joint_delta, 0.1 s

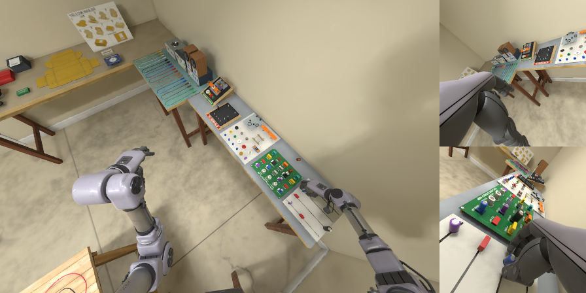R joints -19 45 78 85 -37 -60, 312 -524 36, 0 0 -100, 90 44 0, 26, tips 15 26 125, 22 67 125, 5 67 125, -11 40 67, -27 38 60. L joints 8 -1 139 2 -106 -9, 428 265 373, 7 6 -100, -99 15 -5, 96, tips 15 12 123, 26 -105 124, 5 -106 125, -16 -106 122, -40 -102 103. Torso joints 738. Base. Head -6 64. Camera 221 -6 930, 43 -4 -90, -10 -100 0

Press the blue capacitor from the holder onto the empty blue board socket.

R500500500500500500491t500506500i500495500m500495500r500501500l500501500 Lt500500500l500500500
